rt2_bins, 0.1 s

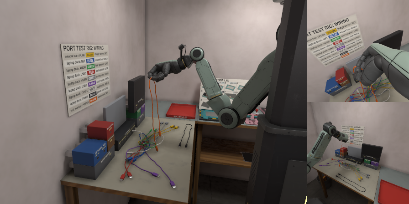R 228 561 378, -63 48 -61, 60 80 1, 0, tips 23 47 129, 25 61 130, 8 54 76, -14 52 67. Base. Camera -743 310 545, 94 23 -27, 24 -97 1

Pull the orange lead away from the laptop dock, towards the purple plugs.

0 119 125 141 130 132 134 255 128 128 128 128 128 128 128 128 128 128 128 128 128 128 128
